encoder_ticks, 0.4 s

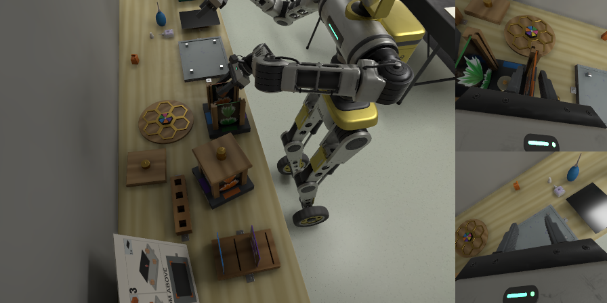R joints 11 42 17 119 -150 92 22, 469 -450 257, 67 -24 -71, -34 -94 0, 54. L joints 87 -16 -119 88 -139 84 122, 443 -119 134, 77 3 -64, 4 -100 -1, 32. Torso joints 475. Base. Camera 543 707 972, -8 -53 -84, -99 16 -1
2173,2528,2237,3399,347,3090,2302,54,3042,1867,694,3050,465,3006,3436,32,475,0,0,2048

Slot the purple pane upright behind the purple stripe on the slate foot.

2173,2528,2237,3399,346,3090,2302,54,3100,1891,754,3101,507,3039,3406,32,475,0,0,2048
